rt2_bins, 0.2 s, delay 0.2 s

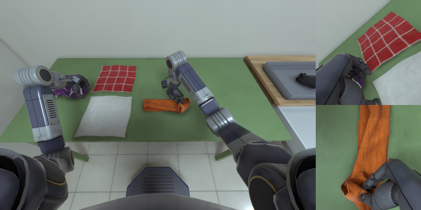R 490 -122 865, -39 -59 -71, 40 59 -71, 2, tips 16 33 125, 22 50 126, 7 51 126, -12 47 122, -28 49 109. L 508 374 932, 0 0 -100, -100 0 0, 52, tips 15 -14 124, 21 -80 125, 4 -80 125, -13 -81 122, -27 -83 109. Base. Head 0 56. Camera 105 1 1411, 56 0 -83, 0 -100 0

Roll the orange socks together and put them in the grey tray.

0 130 130 129 114 136 138 255 128 128 128 128 128 128 128 128 128 128 128 128 128 128 128 128 128 128 128 128 128 116 128 128 128 128 128 128 128 128 128 128 128 128 128 128 128 128 128 128 128 128
